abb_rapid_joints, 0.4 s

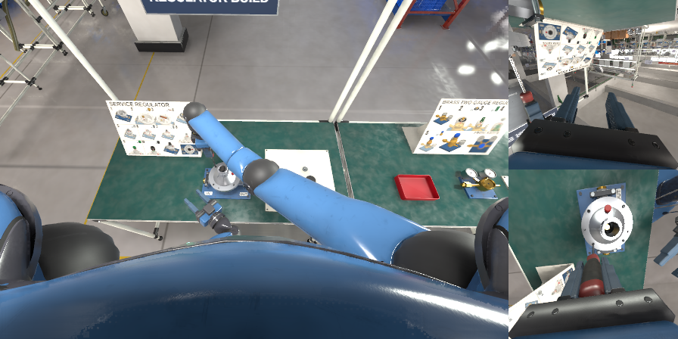R joints -43 49 43 0 -91 -51, 533 201 238, 0 0 -100, -100 -6 0, 30. L joints -46 -20 83 -89 -96 105, 346 258 176, 65 76 3, -75 63 22, 49. Torso joints 845. Base. Camera 93 1 942, 45 1 -89, 2 -100 0
T_ROB_R: MoveAbsJ [-42.5,48.6,43.0,0.2,-91.5,-50.9], vmax, fine, tool0;
T_ROB_R: g_MoveTo 30.4;
T_ROB_L: MoveAbsJ [-46.4,-19.8,82.6,-88.8,-96.3,104.7], vmax, fine, tool0;
T_ROB_L: g_MoveTo 48.5;
Set_torso [845.0];
Set_base [0.0,0.0,0.0];

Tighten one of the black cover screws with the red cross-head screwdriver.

T_ROB_R: MoveAbsJ [-42.6,47.8,44.7,0.1,-92.2,-101.9], vmax, fine, tool0;
T_ROB_R: g_MoveTo 0.8;
